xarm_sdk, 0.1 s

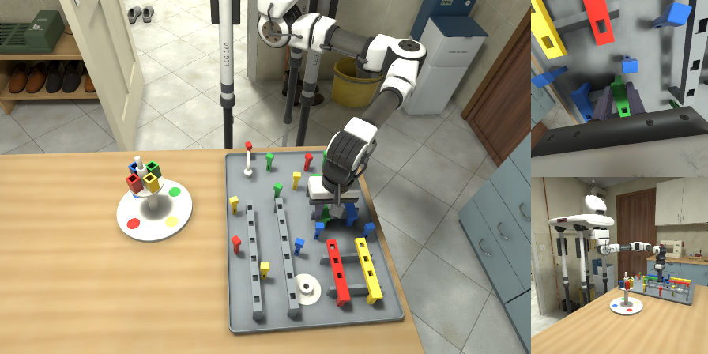R 748 68 57, 1 0 -100, -1 -100 0, 25. Base. Camera 1188 -163 761, -62 10 -78, 10 99 5
arm.set_servo_cartesian([747.7, 68.3, 57.4, 179.8, -0.6, -0.6])
arm.set_gripper_position(194)
base.move(0.0, 0.0, 0.0)

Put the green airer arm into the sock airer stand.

arm.set_servo_cartesian([747.8, 68.4, 57.6, 179.8, -0.6, -0.6])
arm.set_gripper_position(0)
base.move(0.0, -0.1, 0.0)
